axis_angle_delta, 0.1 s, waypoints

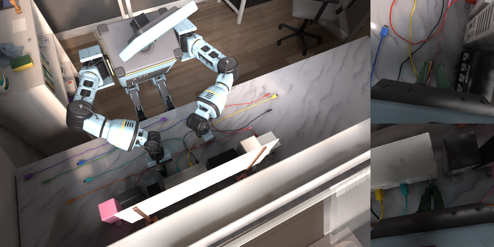R 653 -133 43, 42 -1 -91, 0 -100 1, 8. L 583 157 85, 0 42 -91, 100 -1 0, 19. Base. Camera 982 -167 1069, -45 21 -87, 42 91 0

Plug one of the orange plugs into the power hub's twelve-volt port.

right position: 1.0 0.0 0.0; rotation: -0.05 -0.95 0.32 0.1; gripper: 0.0
left position: 0.0 0.1 0.0; rotation: -0.22 0.17 -0.96 0.2
base: 0.0 0.1 0.0
